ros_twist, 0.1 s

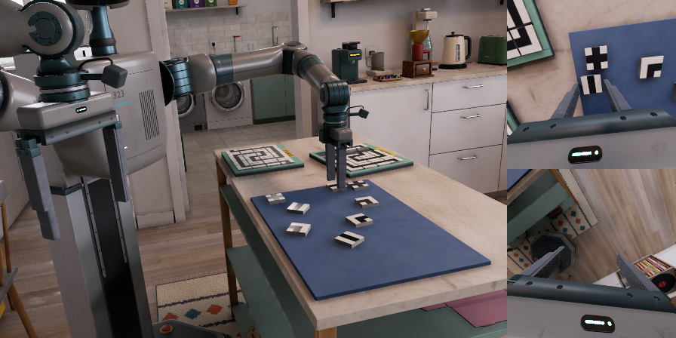R 397 -451 258, 0 0 -100, 0 -100 0, 128. L 524 354 37, 0 0 -100, 67 -74 0, 60. Base. Camera 913 -889 509, -45 84 -31, 89 45 -7

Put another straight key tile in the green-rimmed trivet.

right_twist: {linear: {x: 0.000, y: 0.000, z: 0.000}, angular: {x: 0.00, y: 0.00, z: 0.00}}
right_gripper: {position: 0.128}
left_twist: {linear: {x: 0.004, y: -0.001, z: -0.013}, angular: {x: 0.00, y: 0.00, z: 0.00}}
left_gripper: {position: 0.060}
cmd_vel: {linear: {x: 0.000, y: 0.000}, angular: {z: 0.00}}
